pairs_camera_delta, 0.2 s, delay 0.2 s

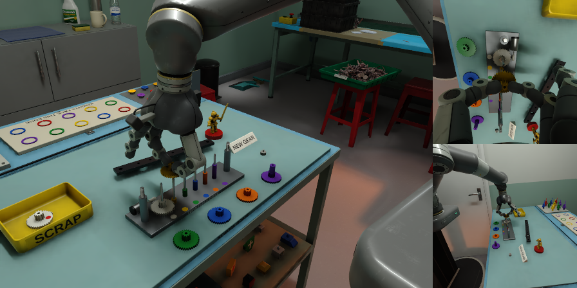R -91 47 697, -9 84 53, -74 -42 53, 10, tips 0 -18 158, 30 99 174, 0 15 160, -30 99 174. Base. Camera 493, 3 -87 -49

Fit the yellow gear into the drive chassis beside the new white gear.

position x=-1 y=+9 z=+4 grip=-10 thumb thumb_x=+0 thumb_y=+2 thumb_z=-1 index index_x=+0 index_y=+7 index_z=-4 middle middle_x=+0 middle_y=-4 middle_z=-2 ring ring_x=+0 ring_y=+7 ring_z=-3 | base forward=+0 left=+0 turn_left=+0.0
